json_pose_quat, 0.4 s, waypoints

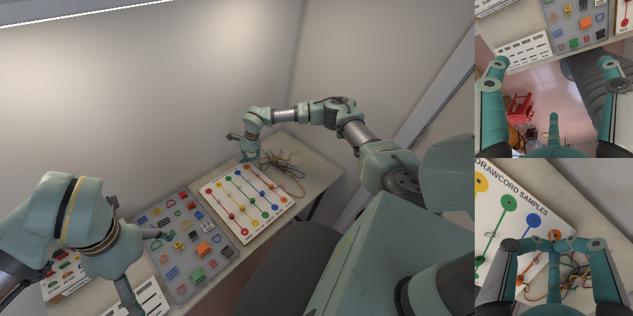R 539 -390 823, 11 5 -99, -8 -100 -6, 0, tips 0 -9 133, 8 4 131, -4 3 133. L 405 171 1070, 0 0 -100, 0 -100 0, 142, tips 0 82 147, 71 -41 147, -71 -41 147. Base. Camera 159 149 1537, 43 -54 -73, -78 -62 -1
{"right": {"position": [0.539, -0.390, 0.823], "rotation": [0.027, -0.997, 0.041, -0.053], "gripper": 0.000, "thumb": [0.000, -0.009, 0.133], "index": [0.008, 0.004, 0.131], "middle": [-0.004, 0.003, 0.133]}, "left": {"position": [0.405, 0.171, 1.070], "rotation": [0.000, -1.000, 0.000, 0.001], "gripper": 0.142, "thumb": [0.000, 0.082, 0.147], "index": [0.071, -0.041, 0.147], "middle": [-0.071, -0.041, 0.147]}, "base": [0.000, 0.000, 0.000]}

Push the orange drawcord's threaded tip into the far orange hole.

{"right": {"position": [0.533, -0.394, 0.823], "rotation": [0.050, -0.993, 0.041, -0.097], "thumb": [0.000, -0.007, 0.131], "index": [0.005, 0.003, 0.129], "middle": [0.001, 0.000, 0.129]}, "left": {"position": [0.405, 0.171, 1.071]}}
